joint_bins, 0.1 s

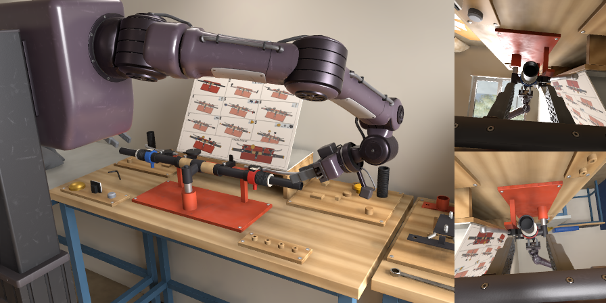R joints 69 73 -96 68 -71 67 -10, 431 -369 142, 0 89 -45, -100 0 0, 45. L joints 58 77 -83 89 -48 55 18, 439 273 144, 0 -89 -45, 100 -1 0, 45. Torso joints 811. Base. Camera -479 -784 545, 78 54 -32, 55 -83 -5

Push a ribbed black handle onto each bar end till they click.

161 116 87 119 125 132 118 104 150 120 118 117 101 121 108 104 128 128 128 128
